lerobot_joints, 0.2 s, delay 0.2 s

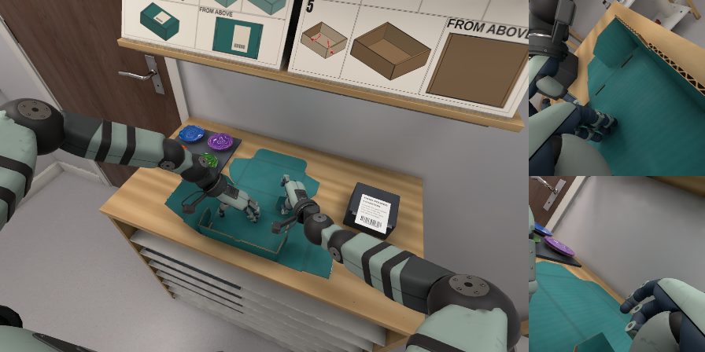R joints 79 31 59 86 -16 19 -72, 604 -21 39, 31 48 -82, 82 31 49, 33, tips 12 8 92, 13 70 92, 5 37 62, -8 34 55. L joints 97 30 51 90 17 -15 -101, 506 74 13, 3 -1 -100, -22 98 -2, 81, tips 13 6 103, 18 -89 104, 3 -90 105, -11 -90 102. Torso joints 784. Base. Camera 153 -125 645, 62 22 -75, 36 -93 2
{"right_j1.pos": 79.4, "right_j2.pos": 31.0, "right_j3.pos": 59.5, "right_j4.pos": 86.3, "right_j5.pos": -16.1, "right_j6.pos": 19.1, "right_j7.pos": -71.6, "right_grip.pos": 40, "right_thumb_x.pos": 12.1, "right_thumb_y.pos": 8.5, "right_thumb_z.pos": 91.8, "right_index_x.pos": 12.7, "right_index_y.pos": 70.3, "right_index_z.pos": 92.2, "right_middle_x.pos": 5.4, "right_middle_y.pos": 37.0, "right_middle_z.pos": 62.0, "right_ring_x.pos": -8.1, "right_ring_y.pos": 33.9, "right_ring_z.pos": 55.1, "left_j1.pos": 97.0, "left_j2.pos": 30.0, "left_j3.pos": 50.8, "left_j4.pos": 89.9, "left_j5.pos": 16.7, "left_j6.pos": -14.7, "left_j7.pos": -101.2, "left_grip.pos": 100, "left_thumb_x.pos": 13.3, "left_thumb_y.pos": 6.1, "left_thumb_z.pos": 102.7, "left_index_x.pos": 17.5, "left_index_y.pos": -88.9, "left_index_z.pos": 104.3, "left_middle_x.pos": 3.2, "left_middle_y.pos": -89.9, "left_middle_z.pos": 104.8, "left_ring_x.pos": -10.7, "left_ring_y.pos": -89.7, "left_ring_z.pos": 101.8, "t1.pos": 783.8, "forward.pos": 0.0, "left.pos": 0.0, "turn_left.pos": 0.0}

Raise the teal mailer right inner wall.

{"right_j1.pos": 82.7, "right_j2.pos": 38.4, "right_j3.pos": 59.2, "right_j4.pos": 90.3, "right_j5.pos": -14.7, "right_j6.pos": 15.1, "right_j7.pos": -72.0, "right_grip.pos": 42, "right_thumb_x.pos": 13.1, "right_thumb_y.pos": 7.5, "right_thumb_z.pos": 92.8, "right_index_x.pos": 12.7, "right_index_y.pos": 70.4, "right_index_z.pos": 92.2, "right_middle_x.pos": 5.4, "right_middle_y.pos": 37.0, "right_middle_z.pos": 62.1, "right_ring_x.pos": -8.1, "right_ring_y.pos": 33.9, "right_ring_z.pos": 55.2, "left_j1.pos": 96.2, "left_j2.pos": 28.8, "left_j3.pos": 50.3, "left_j4.pos": 88.4, "left_j5.pos": 17.4, "left_j6.pos": -15.2, "left_j7.pos": -101.2, "left_grip.pos": 100, "left_thumb_x.pos": 12.6, "left_thumb_y.pos": 5.9, "left_thumb_z.pos": 102.8, "left_index_x.pos": 17.9, "left_index_y.pos": -89.2, "left_index_z.pos": 104.3, "left_middle_x.pos": 2.3, "left_middle_y.pos": -95.7, "left_middle_z.pos": 104.6, "left_ring_x.pos": -10.7, "left_ring_y.pos": -89.9, "left_ring_z.pos": 101.7, "t1.pos": 781.2, "forward.pos": 0.0, "left.pos": 0.0, "turn_left.pos": 0.0}
